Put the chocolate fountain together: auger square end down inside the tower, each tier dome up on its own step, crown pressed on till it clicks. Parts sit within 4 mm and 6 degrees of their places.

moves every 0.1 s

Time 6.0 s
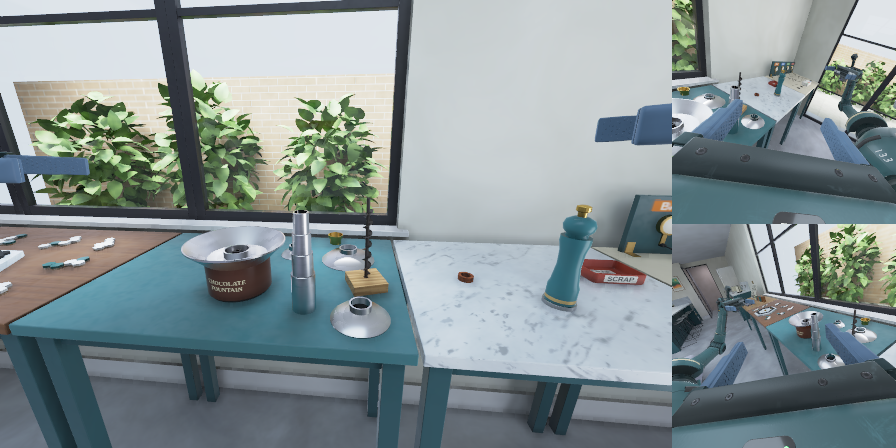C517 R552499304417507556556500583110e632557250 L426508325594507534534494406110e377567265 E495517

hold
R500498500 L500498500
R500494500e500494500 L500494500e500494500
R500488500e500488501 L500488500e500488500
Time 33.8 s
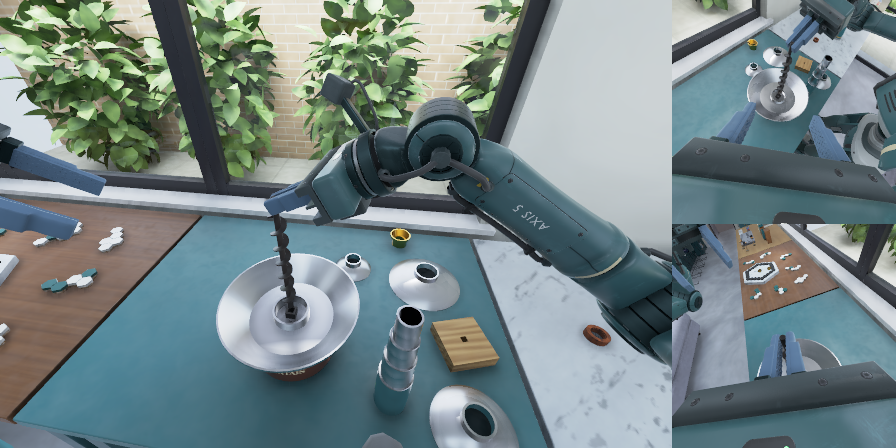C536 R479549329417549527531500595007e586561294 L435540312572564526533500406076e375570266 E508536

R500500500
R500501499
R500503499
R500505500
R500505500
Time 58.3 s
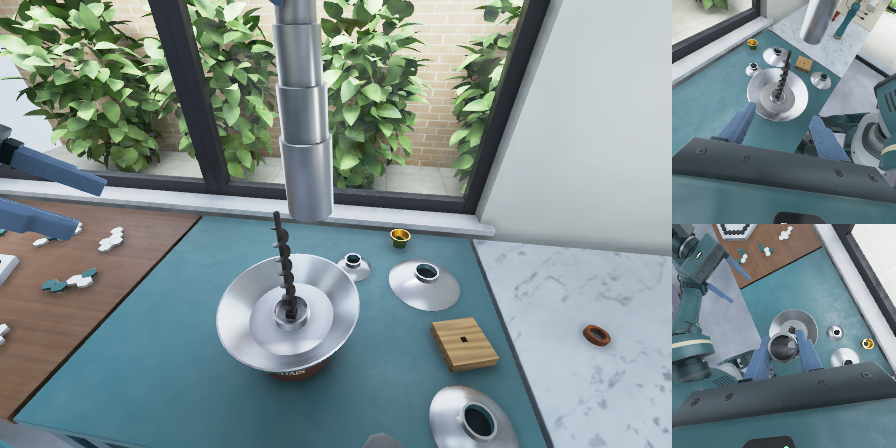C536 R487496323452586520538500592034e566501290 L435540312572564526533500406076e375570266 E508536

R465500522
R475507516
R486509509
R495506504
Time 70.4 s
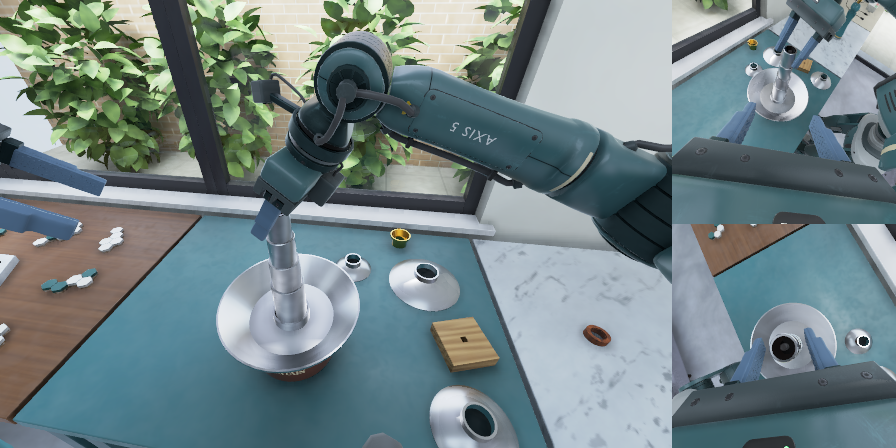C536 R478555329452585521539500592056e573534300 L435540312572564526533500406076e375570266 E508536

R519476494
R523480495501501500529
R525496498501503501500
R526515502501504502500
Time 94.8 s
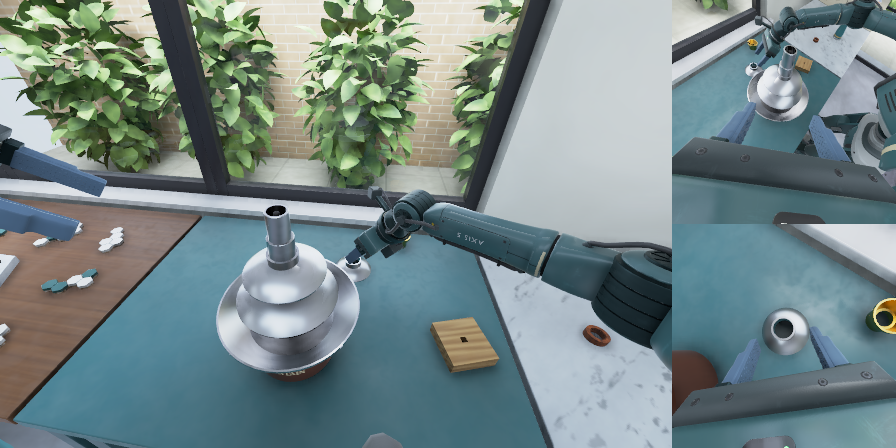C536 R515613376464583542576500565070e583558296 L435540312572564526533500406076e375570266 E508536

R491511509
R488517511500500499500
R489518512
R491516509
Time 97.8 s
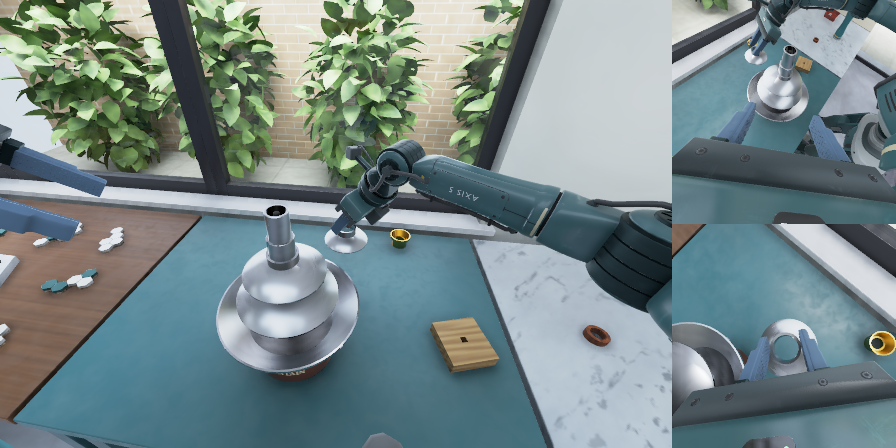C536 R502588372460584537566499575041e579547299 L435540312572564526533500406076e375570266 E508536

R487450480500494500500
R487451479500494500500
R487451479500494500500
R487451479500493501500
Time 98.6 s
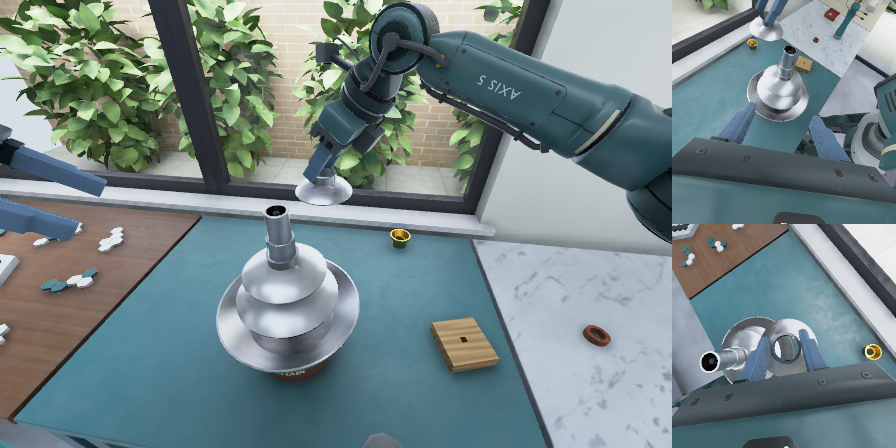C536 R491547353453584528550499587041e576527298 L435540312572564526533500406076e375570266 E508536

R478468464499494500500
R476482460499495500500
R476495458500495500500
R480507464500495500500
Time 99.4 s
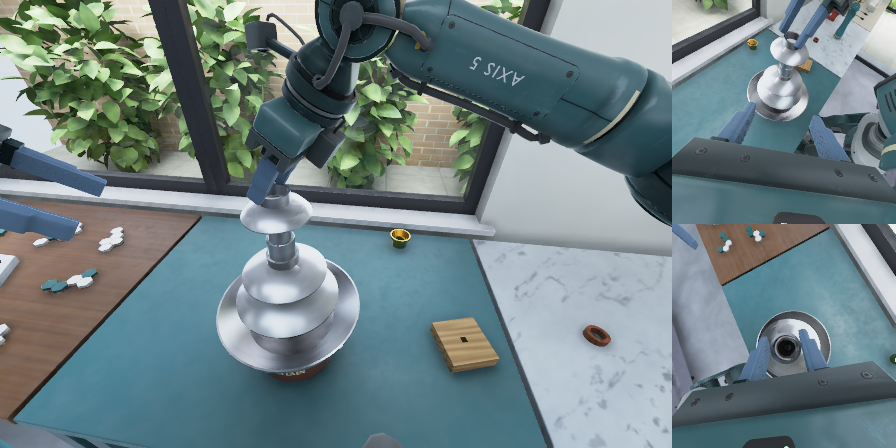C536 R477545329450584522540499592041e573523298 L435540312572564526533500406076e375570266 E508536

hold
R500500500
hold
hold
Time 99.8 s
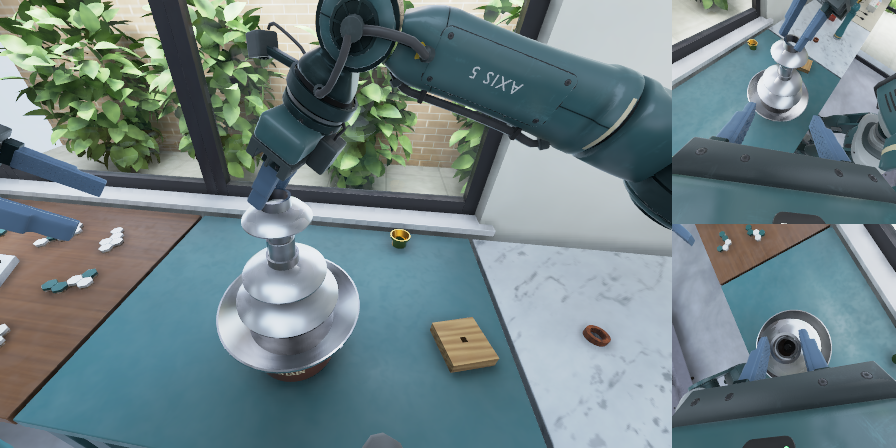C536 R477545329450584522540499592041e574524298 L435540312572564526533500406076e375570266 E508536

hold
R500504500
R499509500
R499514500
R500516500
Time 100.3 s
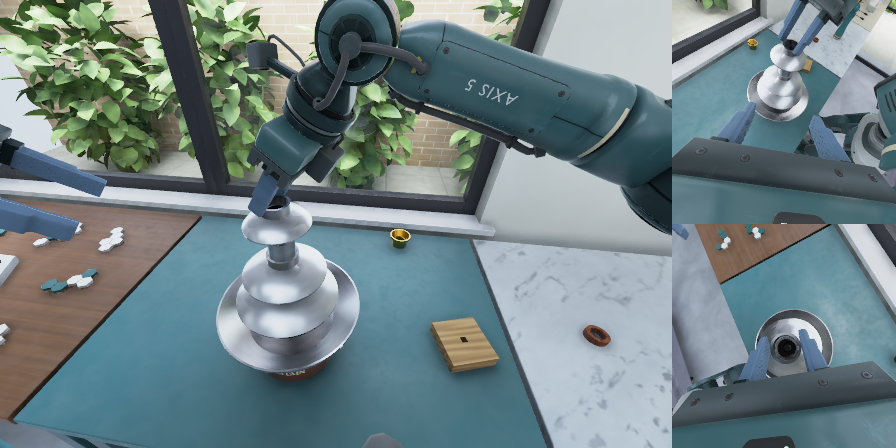C536 R477549329450584522540499592041e574526299 L435540312572564526533500406076e375570266 E508536

R500519500e505507500
R500521500
R500519500
R500515499
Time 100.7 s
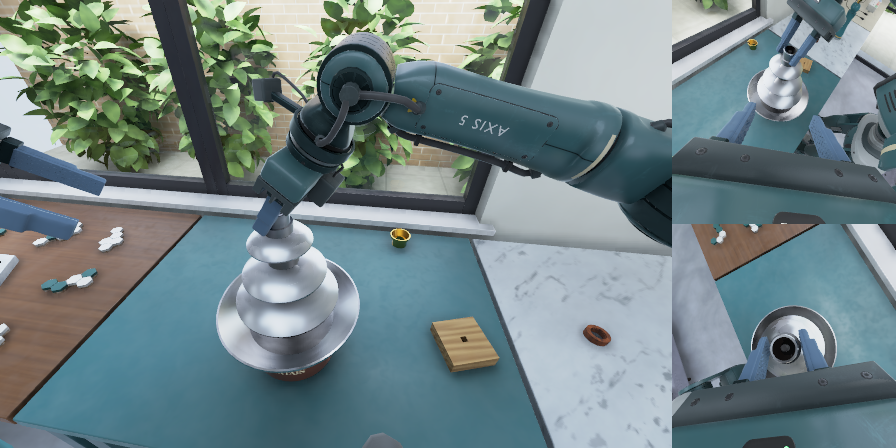C536 R477557329450584522540499592041e575529299 L435540312572564526533500406076e375570266 E508536

R500509499
R500503500
hold
hold
R500502500500500500522
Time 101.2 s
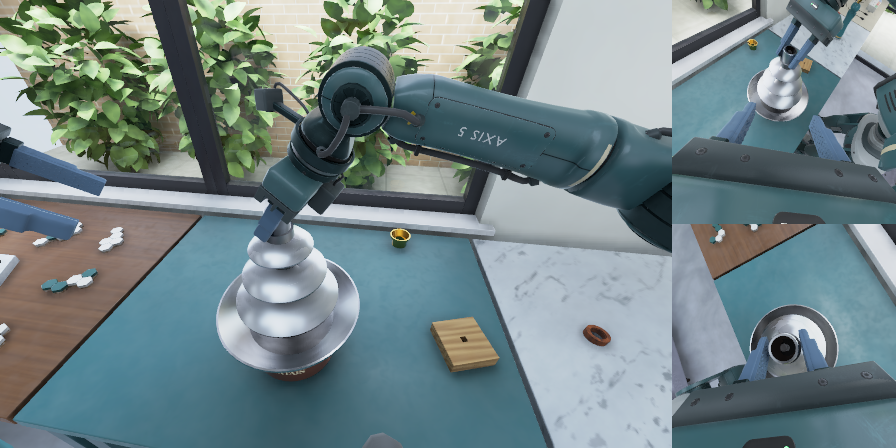C536 R477558329450584522540499592041e576530299 L435540312572564526533500406076e375570266 E508536

R499501500
hold
R500497500
R506489498
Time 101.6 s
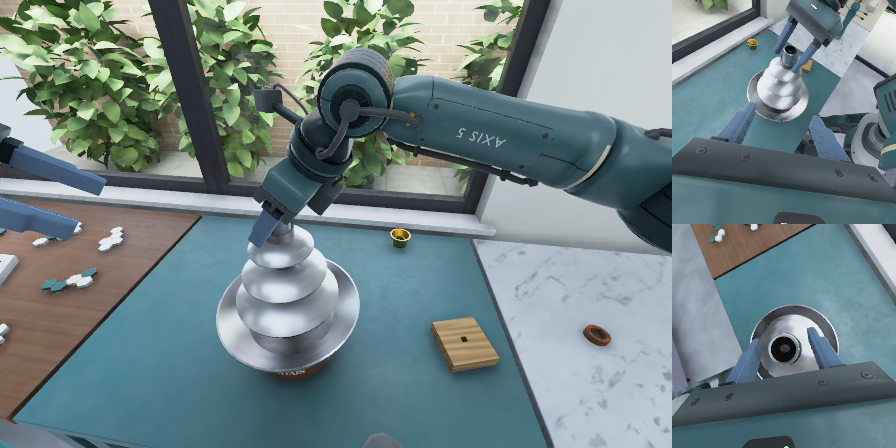C536 R477558329450584522540499592063e576530299 L435540312572564526533500406076e375570266 E508536

R512481496
R519474495
R523472498500501500519
R522479503500502500500
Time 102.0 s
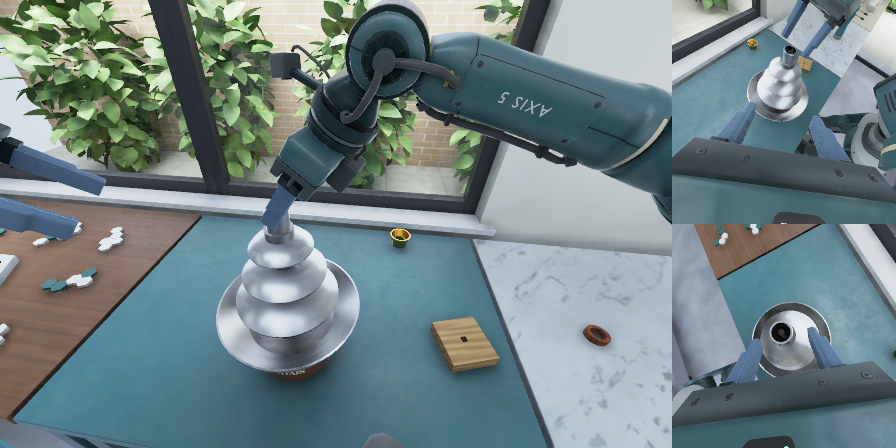C536 R484548328450583523540499592068e581526297 L435540312572564526533500406076e375570266 E508536

R518489507501504500500
R518496513501507501500
R522499520501511501500
R530503529501515501500
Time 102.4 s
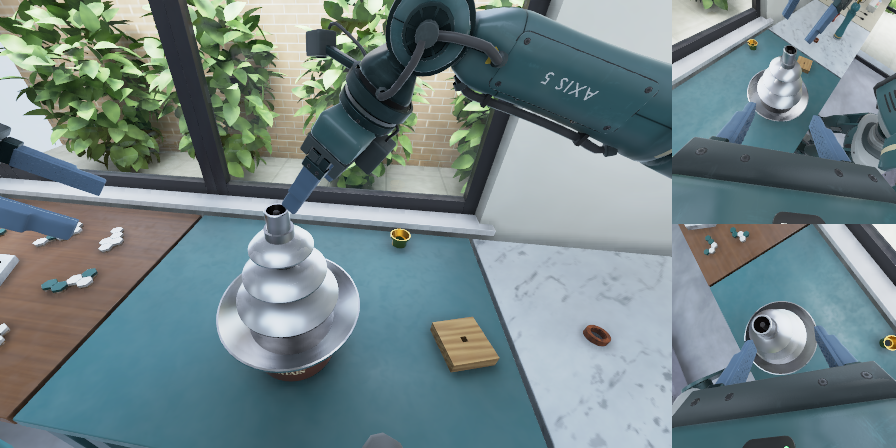C536 R491545331451583528547499588082e587525294 L435540312572564526533500406076e375570266 E508536

R537504537502518501500
R541505541503518502500
R542506542503518502500
R542508541502519502500
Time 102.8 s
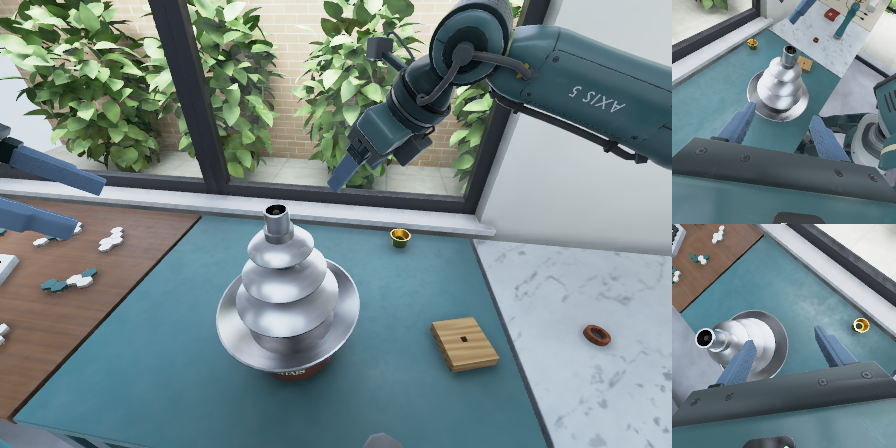C536 R509547349459580543570497571082e594527291 L435540312572564526533500406076e375570266 E508536

R540510540502519501500
R537515537503519501500
R533520535503519502500
R530524532503519502500
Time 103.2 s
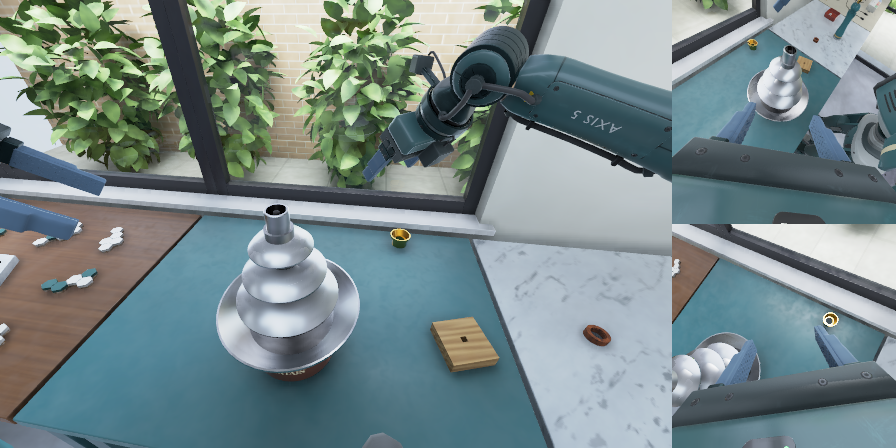C536 R524553365471578556587497549082e598530289 L435540312572564526533500406076e375570266 E508536

R527528530502517501500
R525534529502514501500e500512502
R523540529502510501500
R521545528501508501500
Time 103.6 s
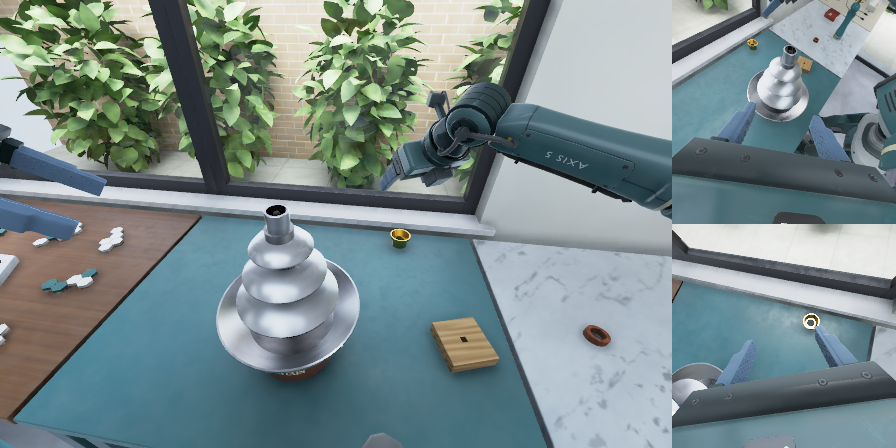C536 R535567378482575563595498530082e598536290 L435540312572564526533500406076e375570266 E508536

R518548526501508500500
R515549523501508500500
R514550521502508501500
R512551520502508501500
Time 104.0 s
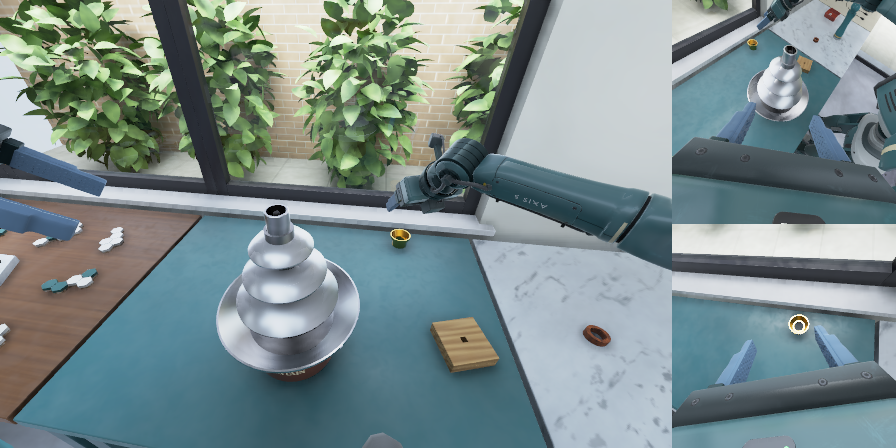C536 R542588388488575566598499519082e595547292 L435540312572564526533500406076e375570266 E508536

R510552519501508500500
R508549517501507500500
R507544515501506501500
R505533511501505501500
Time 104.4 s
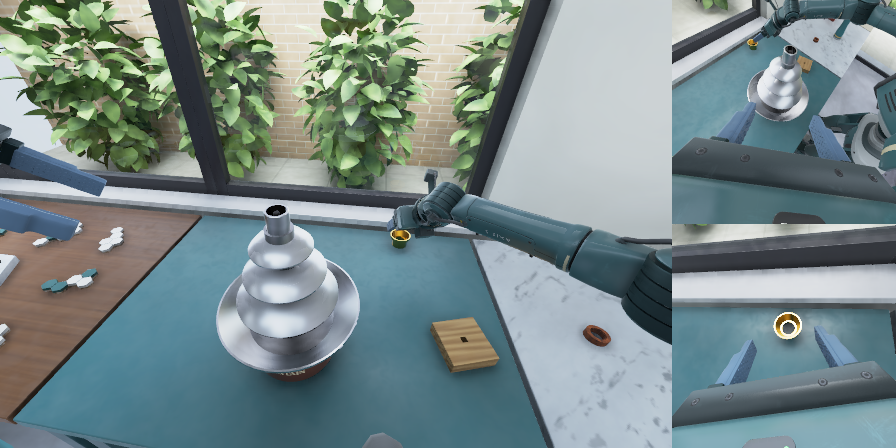C536 R546609395494574567600500508082e588557294 L435540312572564526533500406076e375570266 E508536

R503521507501503500500
R501509503
hold
R500500500
hold
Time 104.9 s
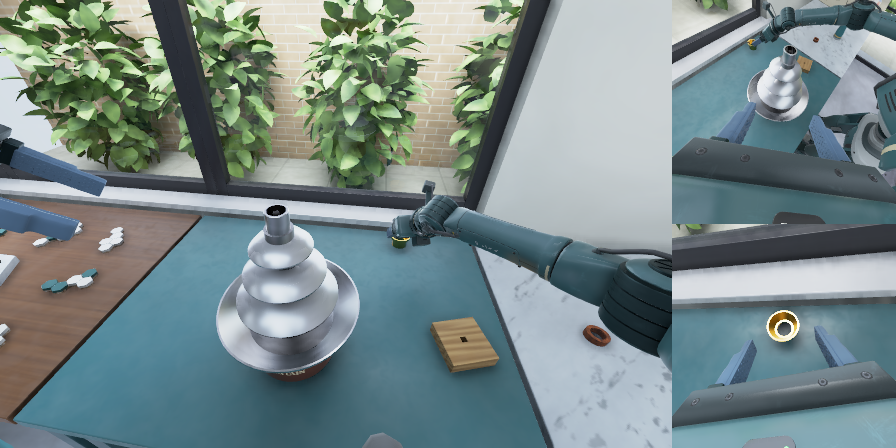C536 R547615397496573568600500506082e585560295 L435540312572564526533500406076e375570266 E508536

hold
R499504507
R498508514
R497513519
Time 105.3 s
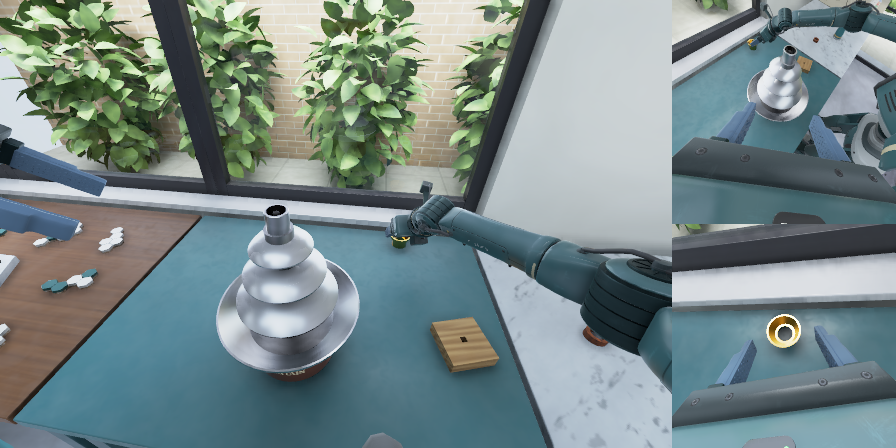C536 R546617401496573568600500506082e581561296 L435540312572564526533500406076e375570266 E508536

R497514520
R498513517501500500500
R499509512
R501506506
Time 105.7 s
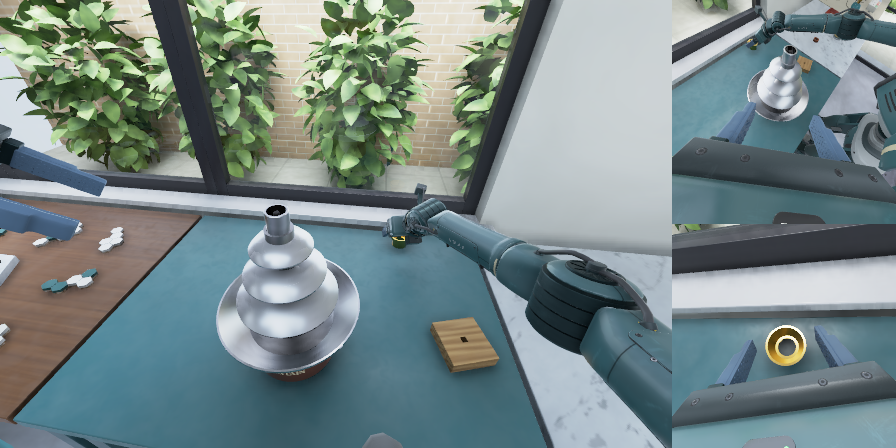C536 R545623407496573568600500506082e567564299 L435540312572564526533500406076e375570266 E508536

hold
hold
R499500500500501500460
R500500500500501499460
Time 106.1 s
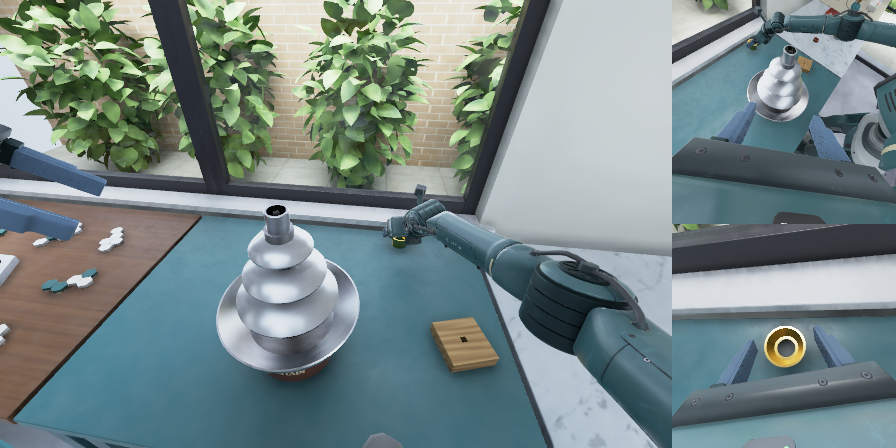C536 R545623407496573568600500505075e566565299 L435540312572564526533500406076e375570266 E508536

R499499500500500499460
R500499500500500500460
R500500500500500501460
R500500500500500500490
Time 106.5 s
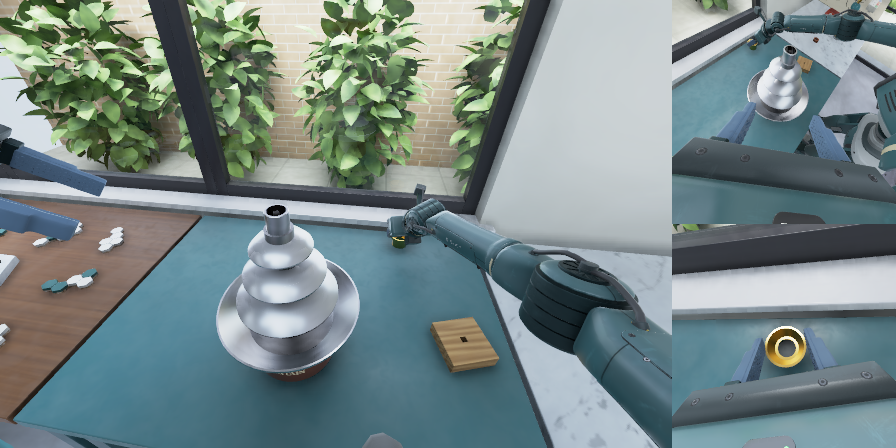C536 R545623407496573568600500505055e566564299 L435540312572564526533500406076e375570266 E508536

R500501500500500500490
R500500500500500500490
hold
hold
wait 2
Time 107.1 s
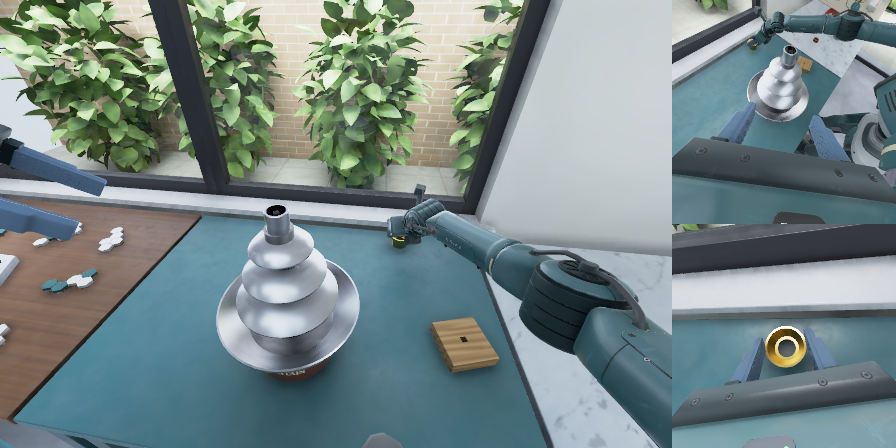C536 R545623407497573568600500505054e566564299 L435540312572564526533500406076e375570266 E508536

R500490500500499500500
R500478500500498500500
R500462499500497500500
R497453497500496500500
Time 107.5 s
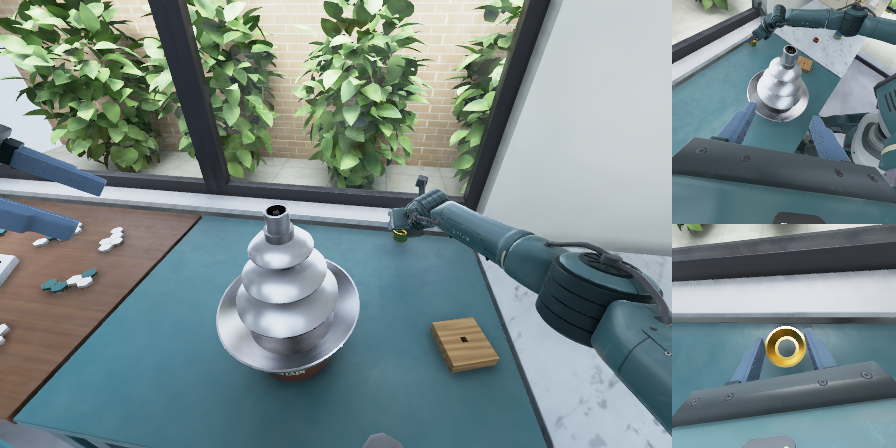C536 R545617407495573568600500507054e571560299 L435540312572564526533500406076e375570266 E508536

R495449493500496500500
R492454489499496500500
R491464487499495500500
R490472486500494500500
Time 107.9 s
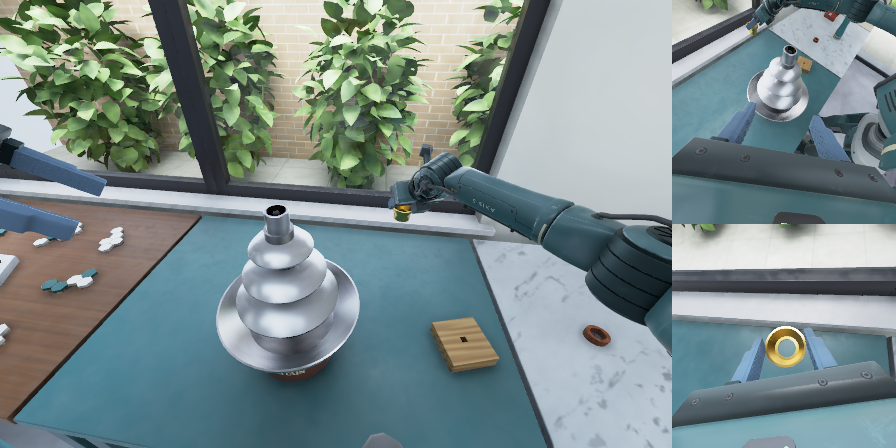C536 R543595403491573567599499514054e581551298 L435540312572564526533500406076e375570266 E508536

R487474481500490500500e520485495
R482470475500486500500
R477468469499485500500
R474466465499486501500
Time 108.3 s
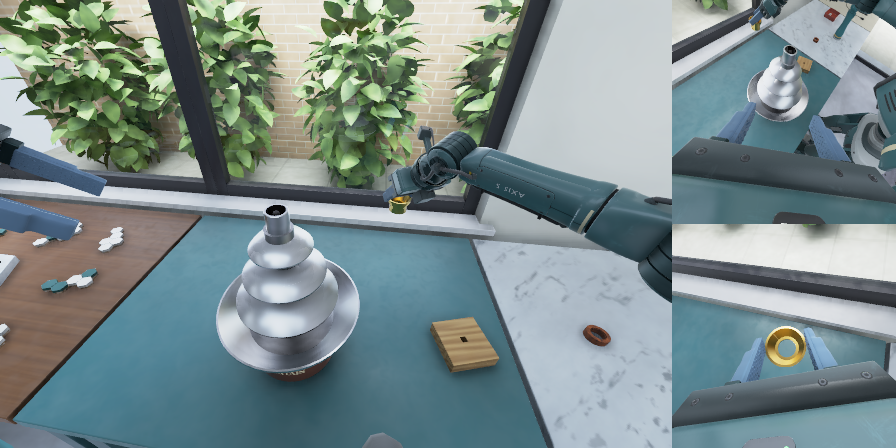C536 R537584395481573566596499529054e590545295 L435540312572564526533500406076e375570266 E508536

R473466463500486501500
R474466462500486500500
R474466463499487500500
R473466463499487500500
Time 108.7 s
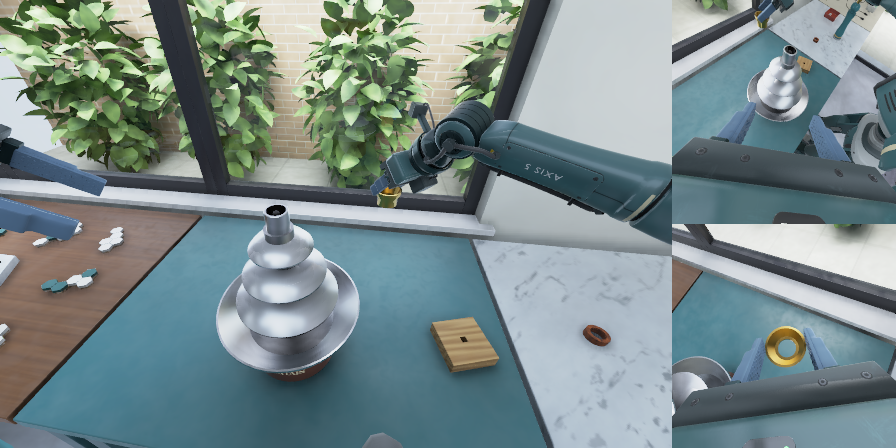C536 R525568377467573560587499549054e596539292 L435540312572564526533500406076e375570266 E508536

R473466463500486500500
R474466463500486500500
R474466463499486501500
R474466463499485501500
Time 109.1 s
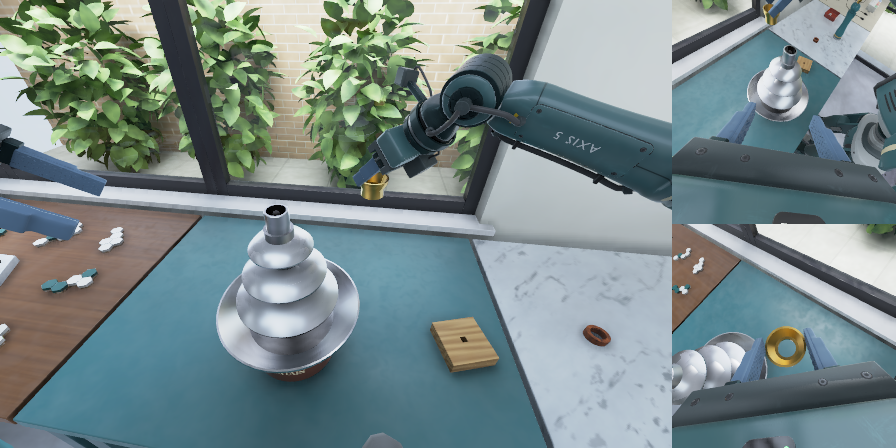C536 R514554362456573552576499565054e597533291 L435540312572564526533500406076e375570266 E508536

R476470465500484500500
R479475469500485500500
R483480474500488500500
R486483478500490500500e498490499
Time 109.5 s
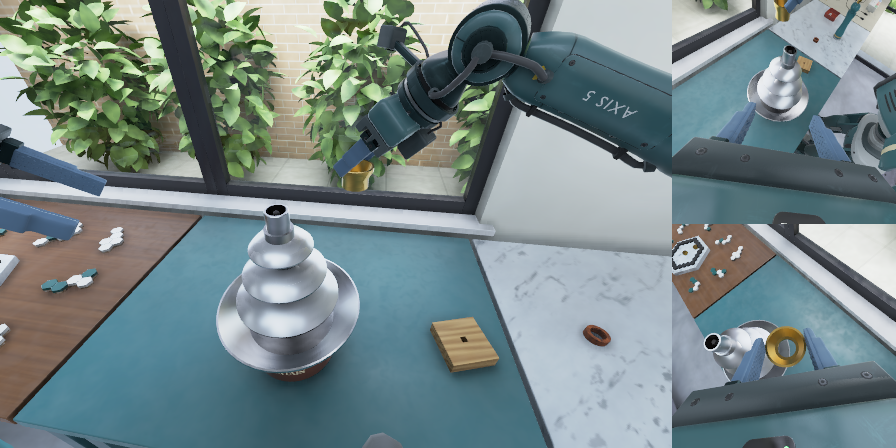C536 R506544349447573543562499578054e596529291 L435540312572564526533500406076e375570266 E508536

R486485478500490500500
R486486476500490500500
R488493479500489501500
R491499484500488501500
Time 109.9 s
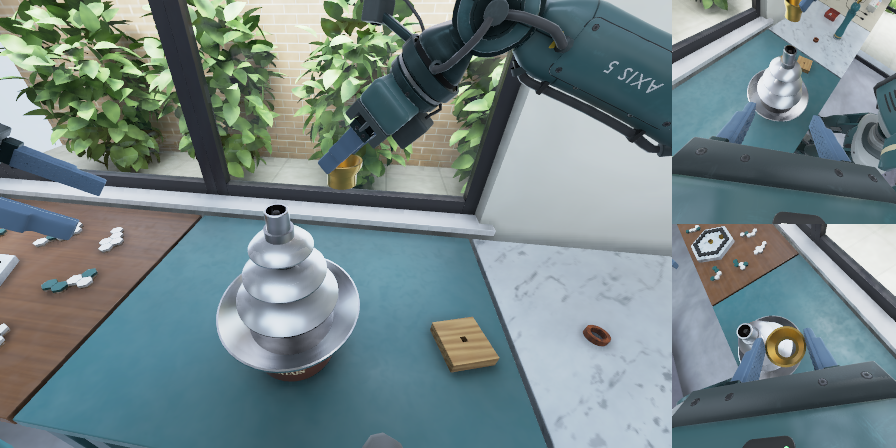C536 R499537339441573534548499588054e595527291 L435540312572564526533500406076e375570266 E508536

R492502489499491500500
R491503492499494500500
R488503493
R487504494
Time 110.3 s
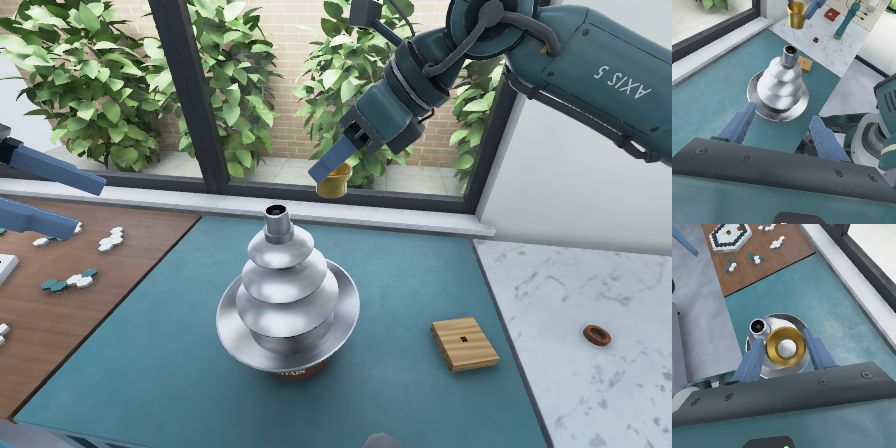C536 R495539335437573527539500592054e593528292 L435540312572564526533500406076e375570266 E508536

R491503496
hold
hold
hold
hold
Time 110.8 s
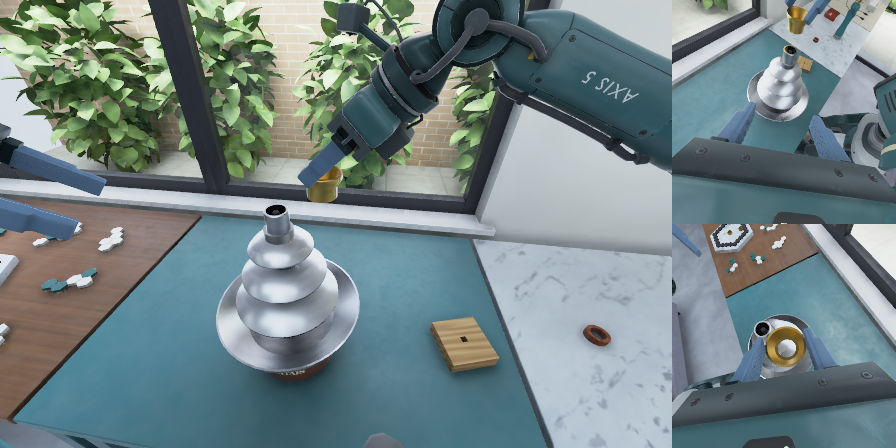C536 R493539334437573527539500592054e592528292 L435540312572564526533500406076e375570266 E508536

R490500497
R480500494
R471500491
R469501490
